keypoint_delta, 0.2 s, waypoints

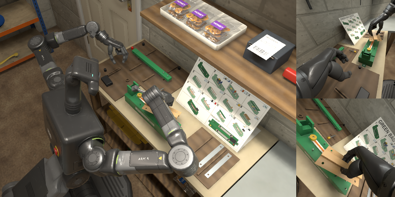R 60 1076 824, 1 100 -3, 52 2 85, 19, tips 15 29 124, 24 63 125, 6 63 125, -10 43 56, -22 42 51. L -163 1052 1130, 16 85 -50, -98 18 -1, 35, tips 15 -22 124, 23 -72 125, 6 -72 125, -10 -40 66, -22 -39 59. Base. Camera 2000, 0 77 63, 100 0 0

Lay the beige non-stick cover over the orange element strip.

R474509523502501523495499491t501512496i499495498m500494498r500499500l501499501 L500500500t500500500i500500500m500500500r500500500l500500500 B500500500
